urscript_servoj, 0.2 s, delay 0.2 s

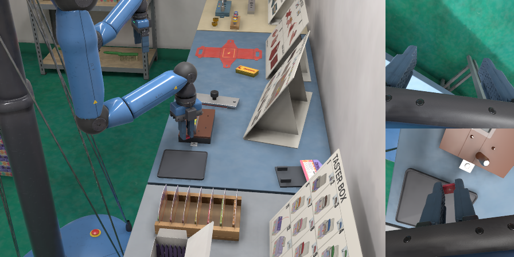R joints -9 -6 112 0 -106 95, 390 -166 64, 0 -1 -100, 100 8 0, 18. L joints 33 16 99 0 -115 -34, 445 457 135, 0 0 -100, 0 100 0, 94. Torso joints 755. Base. Camera -133 -1442 965, 33 78 -54, 92 -40 -1
servoj([-0.1634, -0.1048, 1.9570, -0.0058, -1.8524, 1.6572]) # right
rq_move(207) # right
servoj([0.5847, 0.2731, 1.7259, -0.0004, -1.9991, -0.5848]) # left
rq_move(0) # left
set_torso([0.755])
set_base([0.000, 0.000, 0.0000])

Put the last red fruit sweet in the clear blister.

servoj([-0.2774, -0.0056, 1.9205, -0.0030, -1.9175, 2.0696]) # right
rq_move(215) # right
set_base([0.000, 0.000, 0.0002])
